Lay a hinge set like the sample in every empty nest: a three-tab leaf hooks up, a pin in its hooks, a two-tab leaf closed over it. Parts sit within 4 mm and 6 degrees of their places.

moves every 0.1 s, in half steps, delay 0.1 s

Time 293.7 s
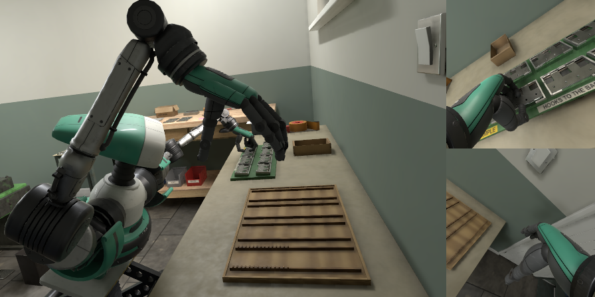C514 R501531367500600501599500484096t515488623i521606624m504606625r487607622l472604602e426549361 L512606631498599487401500513009t517470607i518437608m507455565r490459558l478459552e425585598

hold
hold
hold
Li501503499
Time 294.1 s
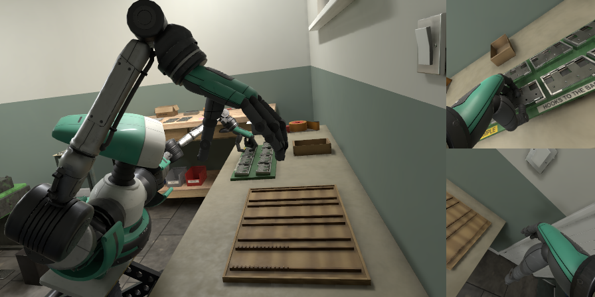C514 R501531367500600501599500484096t515488623i521606624m504606625r487607622l472604602e426549361 L512606631498599487401500513009t517470607i518437608m507455565r490459558l478459552e425585598

Lt500499500i500501500
Lt500501500i500499500
Lt500502500i500498500
Lt500503500i500497500
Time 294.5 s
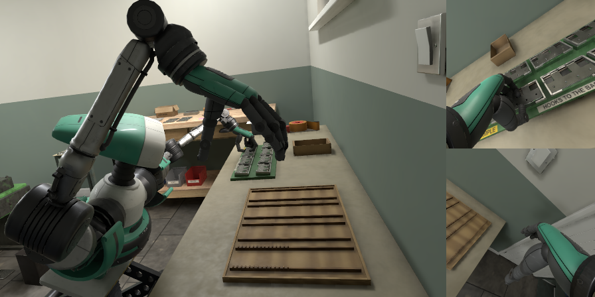C514 R501531367500600501599500484096t515488623i521606624m504606625r487607622l472604602e426549361 L512606631498599487401500513010t517471607i518437608m507455565r490459558l478459552e425585598

Lt500503500i500497500
Lt500503500i499496500
Li499497499
Li499497499
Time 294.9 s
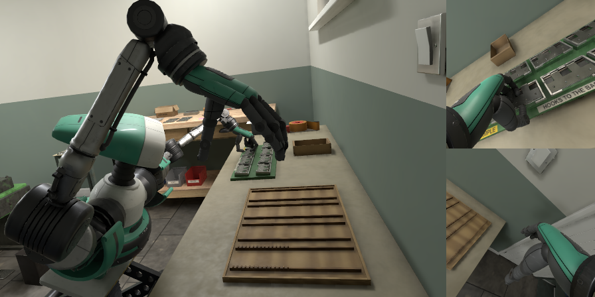C514 R501531367500600501599500484096t515488623i521606624m504606625r487607622l472604602e426549361 L512606631498599487401500513015t517474607i517433608m507455565r490459558l478459552e425585598

hold
hold
hold
L498498500i500501500
L496500499
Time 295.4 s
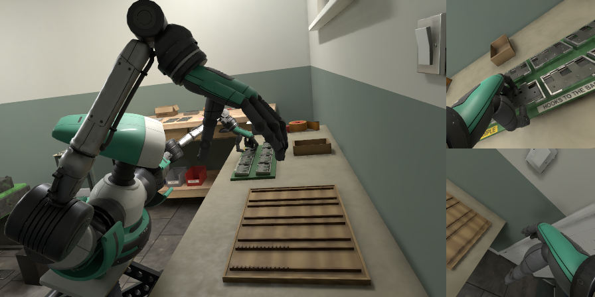C514 R501531367500600501599500484096t515488623i521606624m504606625r487607622l472604602e426549361 L512606631498599487401500513017t517475607i517430607m507455565r490459558l478459552e425585598

L494502499i500502500
L494502501
hold
L496500501i500501500
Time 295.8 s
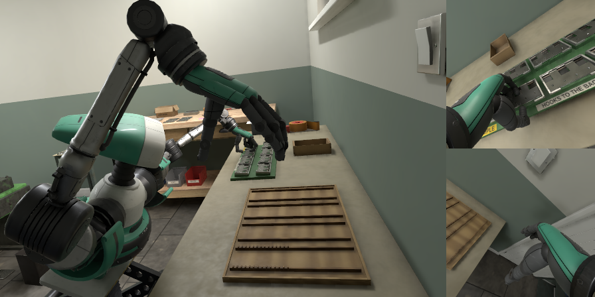C514 R501531367500600501599500484096t515488623i521606624m504606625r487607622l472604602e426549361 L511607632498599487401500513017t517475607i517432608m507455565r490459558l478459552e424585598

hold
L496500499
Li500499500
hold
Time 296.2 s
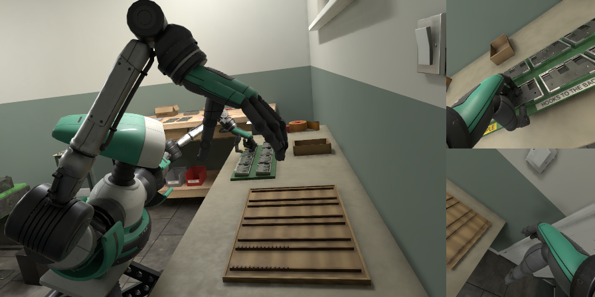C514 R501531367500600501599500484096t515488623i521606624m504606625r487607622l472604602e426549361 L510607632498599487401500513016t517475607i517432608m507455565r490459558l478459552e423585598

Lm500500501r500500501l500500501
Lm500501505r500502503l500500503
Lm500500506
L502498500m500500506r500501505l501502505
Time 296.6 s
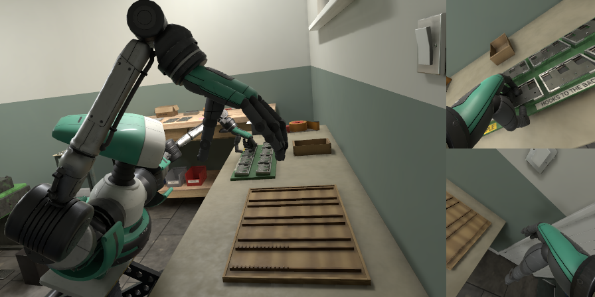C514 R501531367500600501599500484096t515488623i521606624m504606625r487607622l472604602e426549361 L510607632498599487401500513016t517475607i517431608m507456567r490460560l478459554e423585599

L504498501m500501505r500500504l501502503
L504494501l500501502
L502490500r500500502l500500502
L500486498
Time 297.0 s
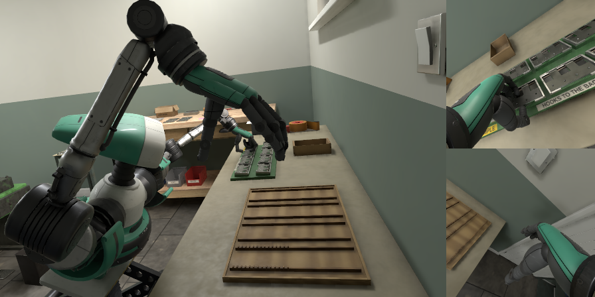C514 R501531367500600501599500484096t515488623i521606624m504606625r487607622l472604602e426549361 L511606632498599487401500513016t517475607i517431608m507457573r490460564l478461557e424585598

L498482498r500500502
L499472496
L499460494502500500500
L500446484504500501500
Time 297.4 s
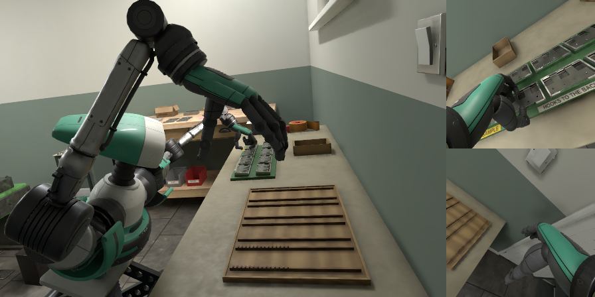C514 R501531367500600501599500484096t515488623i521606624m504606625r487607622l472604602e426549361 L511600631498599487401500513016t517475607i517431608m507457574r490460566l479460559e426585598

L500436472506500499500
L500426452508502499500m500500501
L498420435508502499500
L498428425508500499500
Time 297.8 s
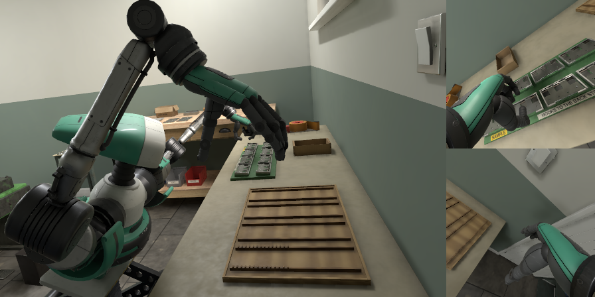C514 R501531367500600501599500484096t515488623i521606624m504606625r487607622l472604602e426549361 L511585622498600492401500514016t517475607i517431608m507457574r490460566l479460559e428584598

L498440425508500499500
L497456433506500499500
L497468443504500499500
L497478459504500499500
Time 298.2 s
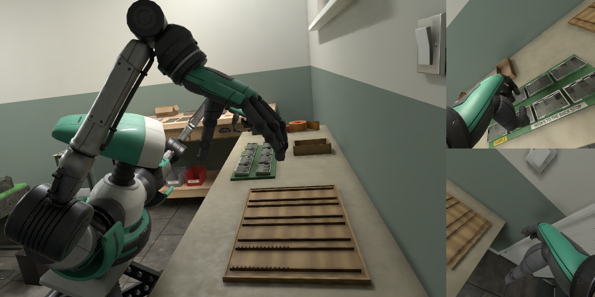C514 R501531367500600501599500484096t515488623i521606624m504606625r487607622l472604602e426549361 L511575608499600498401500513016t517475607i517431608m507457574r490460566l479460559e429583598

L500484472504500499500
L500492486
hold
hold
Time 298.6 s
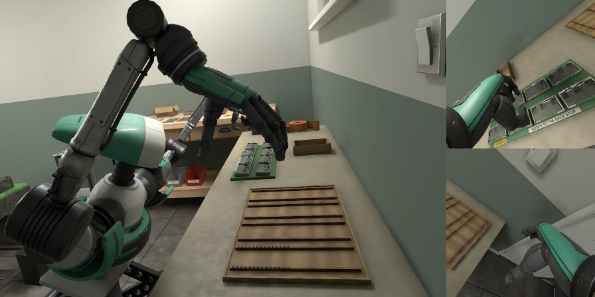C514 R501531367500600501599500484096t515488623i521606624m504606625r487607622l472604602e426549361 L511573604500600500401500513016t517475607i517431608m507457574r490460566l479460559e429583598

hold
hold
hold
hold
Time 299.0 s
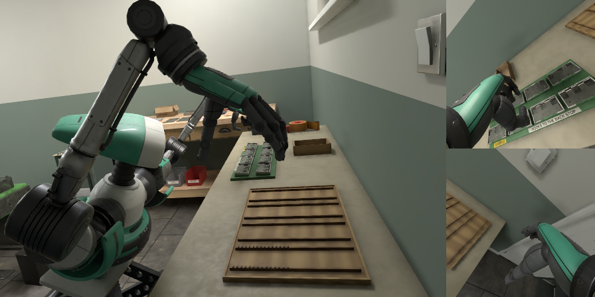C514 R501531367500600501599500484096t515488623i521606624m504606625r487607622l472604602e426549361 L511573604500600500401500513016t517475607i517431608m507457574r490460566l479460559e429583598

hold
hold
hold
hold
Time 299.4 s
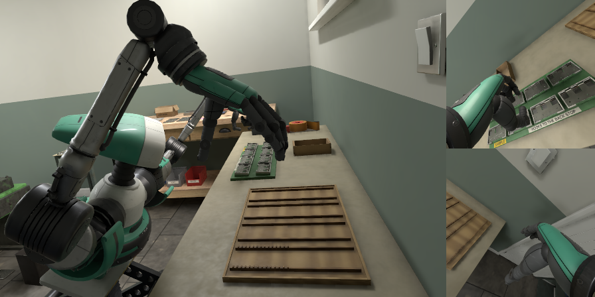C514 R501531367500600501599500484096t515488623i521606624m504606625r487607622l472604602e426549361 L511573604500600500401500513016t517475607i517431608m507457574r490460566l479460559e429583598

done
